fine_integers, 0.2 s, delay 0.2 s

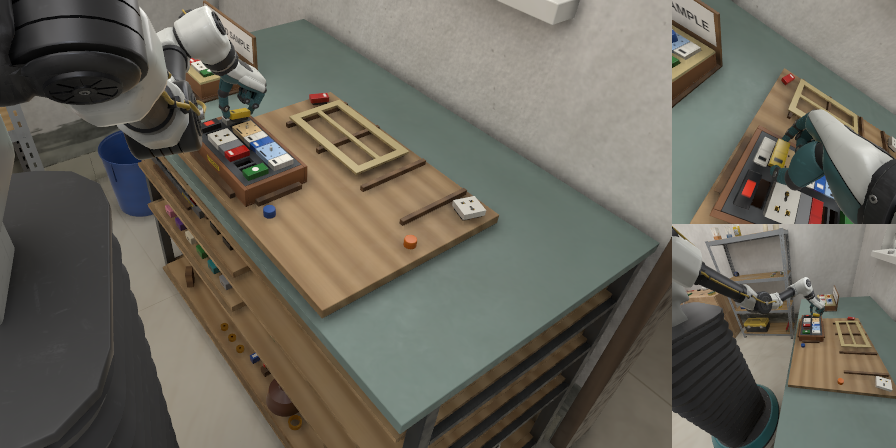R 604 -378 101, 9 17 -98, 30 -94 -14, 25, tips 14 19 124, 15 74 125, 6 45 63, -10 43 56, -22 42 50. Base. Camera -459 -249 743, 70 -24 -67, -28 -96 4
60431,-37782,10092,-29472,-4479,-1730,2482,1393,1941,12405,1461,7351,12518,646,4494,6274,-1026,4303,5604,-2205,4182,5048,0,0,0

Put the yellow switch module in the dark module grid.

60107,-37838,9876,-29474,-4479,-1729,963,1577,3935,11974,1750,5413,12101,646,4496,6266,-1038,4326,5600,-2152,4142,5073,2,-2,-1
